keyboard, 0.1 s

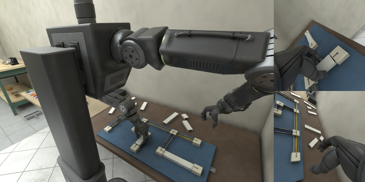R 327 440 555, 0 100 0, -23 0 97, 50, tips 13 8 104, 20 71 105, 5 71 106, -8 34 56, -18 33 50. L -5 558 579, 0 100 2, -78 -1 63, 24, tips 13 -19 104, 20 -55 106, 5 -55 105, -8 -36 47, -19 -35 42. Base. Camera 580, -2 42 91, 100 5 0

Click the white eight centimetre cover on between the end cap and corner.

R> x1 L> f4 x15 thumb 0 -3 -1 index 1 1 -1 middle 0 2 -1
